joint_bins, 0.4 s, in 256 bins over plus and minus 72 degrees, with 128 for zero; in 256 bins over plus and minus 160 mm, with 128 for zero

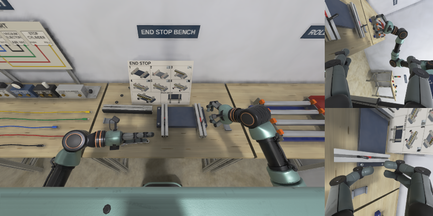R joints -7 33 127 42 -75 8, 482 -250 1022, 55 31 -77, 78 13 61, 20, tips 0 -19 130, 12 18 130, -12 18 131. L joints -23 25 136 91 -69 97, 317 63 1111, 16 -96 -24, -30 -28 91, 126, tips 0 75 145, 12 -74 147, -12 -74 147. Torso joints 820. Base. Head 0 54. Camera 124 0 1572, 58 0 -81, 0 -100 0

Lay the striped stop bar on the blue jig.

129 89 138 75 107 98 40 128 128 128 128 128 128 128 128 128 128 128 128 128 128 128 255 128 128 128 128 128 128 128 128 128 128 128 128 128 128 128
